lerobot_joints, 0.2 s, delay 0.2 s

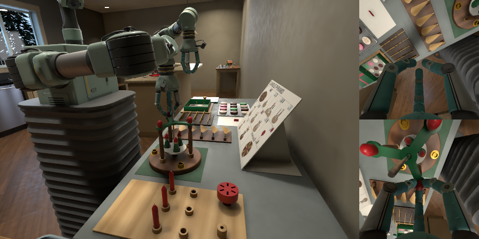R joints 95 12 -86 111 -121 113 82, 391 19 184, 0 1 -100, -94 34 0, 13, tips 0 -14 146, 13 8 146, -13 7 146. L joints 126 55 -103 109 -108 124 -80, 423 297 322, 0 0 -100, -1 -100 0, 14, tips 0 15 147, 13 -8 147, -13 -8 147. Torso joints 385. Base. Camera 614 -660 401, -24 91 -33, 97 24 -4
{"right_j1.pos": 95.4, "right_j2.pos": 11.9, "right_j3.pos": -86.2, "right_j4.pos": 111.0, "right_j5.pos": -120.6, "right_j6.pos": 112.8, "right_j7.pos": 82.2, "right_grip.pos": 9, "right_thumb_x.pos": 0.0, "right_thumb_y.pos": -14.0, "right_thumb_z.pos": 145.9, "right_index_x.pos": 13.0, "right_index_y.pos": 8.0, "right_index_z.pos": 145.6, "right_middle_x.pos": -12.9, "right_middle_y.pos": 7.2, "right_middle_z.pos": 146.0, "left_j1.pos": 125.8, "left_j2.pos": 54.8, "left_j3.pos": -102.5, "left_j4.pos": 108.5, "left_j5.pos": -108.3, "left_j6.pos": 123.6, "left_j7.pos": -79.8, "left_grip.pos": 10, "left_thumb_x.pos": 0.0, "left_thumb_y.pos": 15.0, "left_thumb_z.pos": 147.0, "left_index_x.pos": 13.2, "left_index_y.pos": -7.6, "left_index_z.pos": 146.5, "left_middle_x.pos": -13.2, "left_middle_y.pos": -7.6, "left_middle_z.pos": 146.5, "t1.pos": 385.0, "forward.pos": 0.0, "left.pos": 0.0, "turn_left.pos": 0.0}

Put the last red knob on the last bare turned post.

{"right_j1.pos": 95.8, "right_j2.pos": 11.9, "right_j3.pos": -86.0, "right_j4.pos": 110.9, "right_j5.pos": -120.3, "right_j6.pos": 113.0, "right_j7.pos": 82.1, "right_grip.pos": 14, "right_thumb_x.pos": 0.0, "right_thumb_y.pos": -18.3, "right_thumb_z.pos": 145.8, "right_index_x.pos": 16.5, "right_index_y.pos": 9.7, "right_index_z.pos": 145.6, "right_middle_x.pos": -16.3, "right_middle_y.pos": 9.0, "right_middle_z.pos": 146.0, "left_j1.pos": 125.8, "left_j2.pos": 54.8, "left_j3.pos": -102.5, "left_j4.pos": 108.5, "left_j5.pos": -108.3, "left_j6.pos": 123.6, "left_j7.pos": -79.8, "left_grip.pos": 10, "left_thumb_x.pos": 0.0, "left_thumb_y.pos": 14.8, "left_thumb_z.pos": 146.9, "left_index_x.pos": 12.9, "left_index_y.pos": -7.7, "left_index_z.pos": 146.4, "left_middle_x.pos": -12.9, "left_middle_y.pos": -7.7, "left_middle_z.pos": 146.4, "t1.pos": 385.0, "forward.pos": -0.1, "left.pos": 0.0, "turn_left.pos": 0.0}
